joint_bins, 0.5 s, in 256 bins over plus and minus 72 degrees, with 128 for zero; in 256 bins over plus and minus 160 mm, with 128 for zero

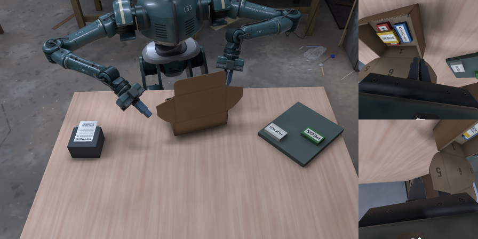R joints 74 72 -81 122 74 -32 11, 494 -187 958, 60 57 -57, -68 73 1, 0. L joints 72 64 -73 140 65 -73 56, 387 158 933, 43 -28 -86, 37 92 -11, 5. Torso joints 345. Base. Camera 1448 -194 1896, -69 9 -72, 20 98 -6

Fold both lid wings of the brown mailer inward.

128 128 128 128 128 128 128 0 117 164 131 118 137 184 74 2 128 128 128 128
